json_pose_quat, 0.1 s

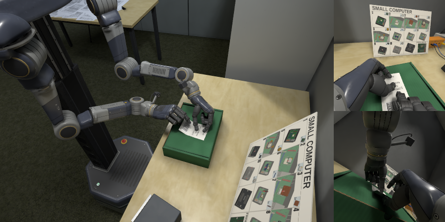R 500 -7 94, 83 -11 -55, 54 -7 84, 16, tips 15 23 124, 16 64 125, 7 43 74, -10 41 65, -22 40 58. L 565 -7 78, 0 -65 -76, -100 0 -1, 6, tips 16 -31 124, 15 -62 124, 7 -44 74, -10 -40 66, -21 -39 59. Base. Camera 688 -553 786, -30 62 -73, 93 35 -9
{"right": {"position": [0.500, -0.007, 0.094], "rotation": [0.357, 0.662, 0.580, 0.313], "gripper": 0.016, "thumb": [0.015, 0.023, 0.124], "index": [0.016, 0.064, 0.125], "middle": [0.007, 0.043, 0.074], "ring": [-0.010, 0.041, 0.065], "little": [-0.022, 0.040, 0.058]}, "left": {"position": [0.565, -0.007, 0.078], "rotation": [0.243, 0.661, -0.665, 0.247], "gripper": 0.006, "thumb": [0.016, -0.031, 0.124], "index": [0.015, -0.062, 0.124], "middle": [0.007, -0.044, 0.074], "ring": [-0.010, -0.040, 0.066], "little": [-0.021, -0.039, 0.059]}, "base": [0.000, 0.000, 0.000]}

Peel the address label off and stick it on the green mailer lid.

{"right": {"position": [0.497, -0.007, 0.097], "rotation": [0.339, 0.671, 0.588, 0.297], "gripper": 0.018, "thumb": [0.015, 0.021, 0.124], "index": [0.015, 0.066, 0.125], "ring": [-0.010, 0.040, 0.066], "little": [-0.021, 0.040, 0.059]}, "left": {"position": [0.564, -0.007, 0.072], "rotation": [0.243, 0.662, -0.666, 0.242], "gripper": 0.000, "thumb": [0.016, -0.044, 0.121], "index": [0.017, -0.052, 0.122], "middle": [0.007, -0.044, 0.071], "ring": [-0.010, -0.040, 0.063], "little": [-0.020, -0.039, 0.057]}}
